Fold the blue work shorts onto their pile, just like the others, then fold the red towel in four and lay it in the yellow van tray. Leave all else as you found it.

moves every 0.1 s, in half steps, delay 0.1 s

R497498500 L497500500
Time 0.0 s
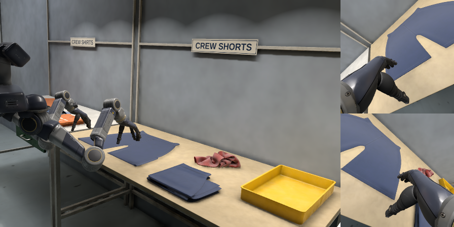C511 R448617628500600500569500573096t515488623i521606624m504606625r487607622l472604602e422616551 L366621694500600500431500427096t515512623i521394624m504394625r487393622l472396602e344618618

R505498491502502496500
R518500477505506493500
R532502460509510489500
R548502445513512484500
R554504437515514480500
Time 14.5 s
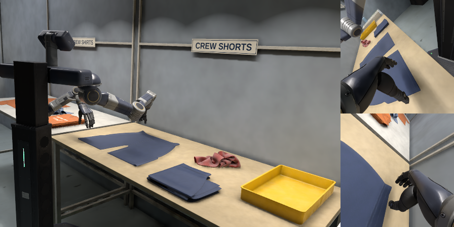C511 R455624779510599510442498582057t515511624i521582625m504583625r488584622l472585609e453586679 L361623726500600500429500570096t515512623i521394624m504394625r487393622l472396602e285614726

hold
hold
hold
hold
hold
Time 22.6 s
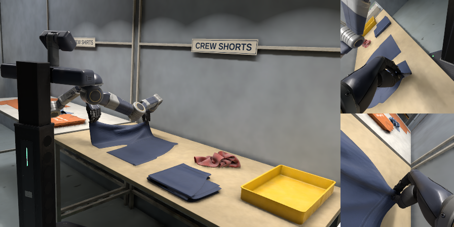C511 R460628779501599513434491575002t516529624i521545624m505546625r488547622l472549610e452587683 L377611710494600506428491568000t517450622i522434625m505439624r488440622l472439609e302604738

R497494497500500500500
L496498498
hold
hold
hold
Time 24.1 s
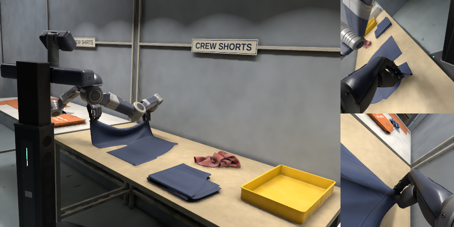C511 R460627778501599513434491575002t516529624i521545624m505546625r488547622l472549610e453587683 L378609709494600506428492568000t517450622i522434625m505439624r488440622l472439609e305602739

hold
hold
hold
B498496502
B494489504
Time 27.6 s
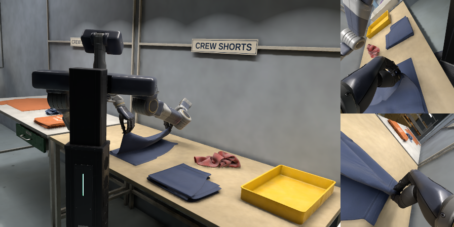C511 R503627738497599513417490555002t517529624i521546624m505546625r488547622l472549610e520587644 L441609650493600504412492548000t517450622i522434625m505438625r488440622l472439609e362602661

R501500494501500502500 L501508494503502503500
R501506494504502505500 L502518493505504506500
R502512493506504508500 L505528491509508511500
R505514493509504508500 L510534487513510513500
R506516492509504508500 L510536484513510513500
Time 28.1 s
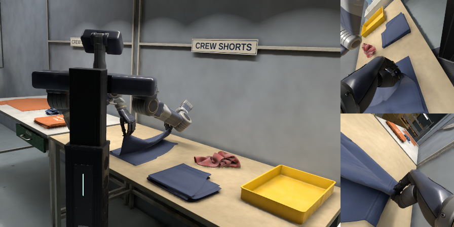C511 R503629738494598517419485556002t516529624i521546624m505546625r488547622l472549610e520590642 L442614649487599509415484551000t517450622i522434625m505439625r488440622l472439609e364602661

R507516489508504509500 L512538483512510514500
R507516489509504511500 L513538481513510515500
R507516489511504509500 L513536481514508514500
R508516488508504509500 L515534480513508513500
R507514489508504509500 L516534479512508514500
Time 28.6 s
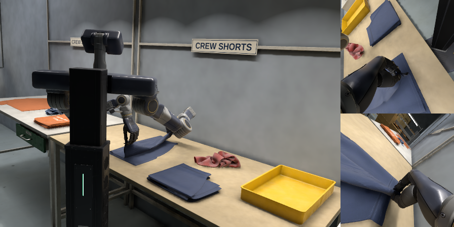C511 R505634736486596525423473558002t516530624i521546624m505546625r488547622l472549610e521597636 L445625645475594523423466555000t517450622i522434625m505439624r488440622l472439609e371601662

R507516489508504509500 L516534479513506515500
R508516488508504509500 L518534477513504515500
R508516488505504509500 L519532476513502515500
R508514488505502509500 L521530475514502514500
R510514487505502509500 L521528475513502513500
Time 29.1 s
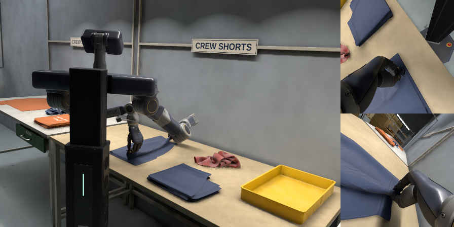C511 R508639733478592532428463558002t516530624i521546624m505547625r488547622l472549610e520603631 L450634640462586535432449553000t517450622i522434625m505439624r488440622l472439609e383599661

R510514487504504507500 L521528475512502514500
R510514487504504507500 L522528474512502514500
R510512487506502508500 L521526472510502512500
R508510488505502506500 L518520477508502509500e539488488
R504506492 L513514484505502506500
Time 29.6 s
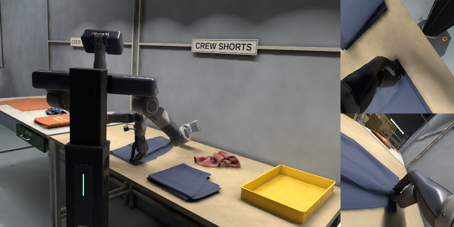C511 R511643731472589537433455558002t516530623i521546624m505547625r488547622l472549610e519607628 L456641634453576544441435548000t517450622i522434625m505439624r488440622l472439609e397597658

R501500494501500502500 L505506491504502502500
hold
R499498498 L496500498500500500500
hold
hold
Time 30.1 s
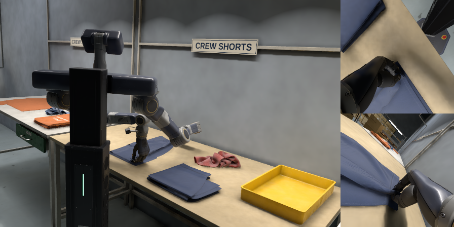C511 R511644730471588537433453558002t516530623i521546624m505547625r488547622l472549610e519608627 L457643632451574546443433547000t517450622i522434625m505439624r488440622l472439609e401595656

L499498498
Rt503533486r500501500 Lt502474484i498518494
Rt502525491i499493496m499499497r499507501l499506501 Lt501486491i499512496m500503498r500497500l500496500
Rt500505499i500511501m499510499r499518501l498517501 Lt499511500i499501499m499494500r500491500l500491500
R497496497t499490501i500524501m499522501r500525500l500525500 L499498498t498527502i500493500m499488501l501489500
Rt498486501i500522500m500524500r500519499l501518499 Lt498531503i500490501m500487502r500490500l501490500
Rt498485501i499520499m500518500r501510499 Lt499524502i500491501m500492501r500492500l500493500
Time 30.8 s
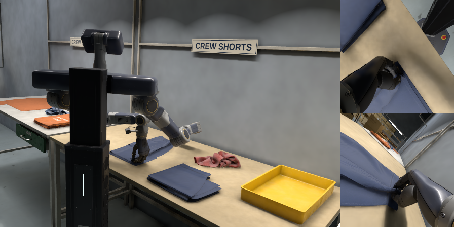C511 R511643730471588537433453558010t516532623i521557625m504557625r487562623l470564611e519608627 L458642632451574546443433547010t516459622i521434625m504434624r488433622l472431609e401595656

Rt499494500i499508499m500508499r500505499l501505499 Lt500510501i500497500
Rt500499500i500503500m500501500 Lt500502500
Rr500502500 Ll500499500
hold
hold
R502494496i500499500 L502496493
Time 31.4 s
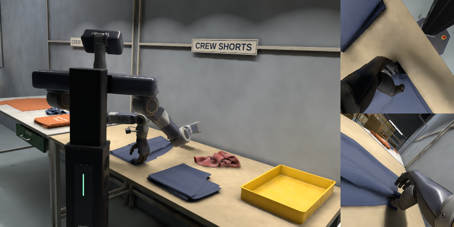C511 R511643730471588537433453558040t515519624i521574625m504574625r487575622l472576609e519608627 L458642632451574546443433547040t515481624i521426625m504426625r488425622l472424610e401595656

R505488493 L508490488
R508480488 L513482484
R510474484 L516474482
R510472484496504498500 L513472484498496494500
R507472486492508496500e517494486 L510472487495494488500
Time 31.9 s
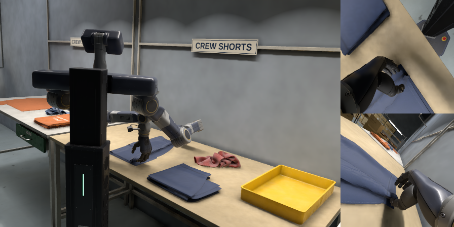C511 R514639728471588537433454559039t515520624i521574625m504574625r487575622l472576609e520608625 L461638629452575546442434547040t515481624i521426625m504426625r488425622l472424610e405594655

R504472486491508495500 L508472491493494485500
R502470483491508495500 L508470491492492484500
R505466481491508495500 L507468489493492482500
R506466479491508495500 L508468488494492484500
R503472482493506498500 L505472491495494488500
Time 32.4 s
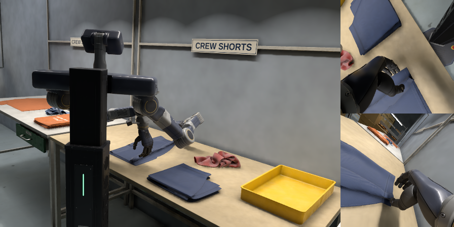C511 R516631723478593531437462568039t515520624i521574625m504574625r487575622l472576609e524607620 L464630626461584538430446547040t515481624i521426625m504426625r488425622l472424610e403594656

R500480487496504498500 L503480495496496493500
R499490493496502498500 L500490497
L499496498
R497498497500500500500
R496498498
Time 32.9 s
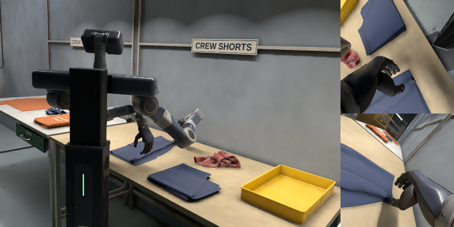C511 R517628721480594528438466571039t515520624i521574625m504574625r487575622l472576609e526606618 L465627625464586535426451546040t515481624i521426625m504426625r488425622l472424610e403593657

R496498498t500496500i500505500m500505500r500504500l500505500 L496498498499498498500t500504500i500495500m500496500r500496500l500495500
R486498493497500497500t500487500i500513500m500513500r500513500l500513500 L491494508499494496500t500513500i500487500m500487500r500487500l500487500
R473496486492500494500t500485500i500515500m500515500r500514500l500515499 L481490518499488493500t500515500i500485500m500485500r500486500l500486499
R458496478488500489500r500511500 L472486532501480489500m500489500r500489499
R449496473486500486500e507500489 L464484541501474486500
